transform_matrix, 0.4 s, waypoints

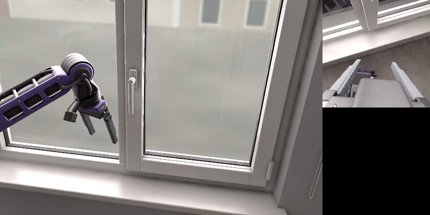R 525 -187 1302, 34 3 -94, 4 -100 -1, 80. Camera -40 -745 1748, 77 48 -41, 54 -84 4
matrix: 0.938 0.041 0.343 0.525 0.034 -0.999 0.027 -0.187 0.344 -0.013 -0.939 1.302; gripper: 0.080

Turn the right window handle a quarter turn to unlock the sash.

matrix: 0.774 0.078 0.628 0.641 0.054 -0.997 0.057 -0.185 0.630 -0.010 -0.776 1.312
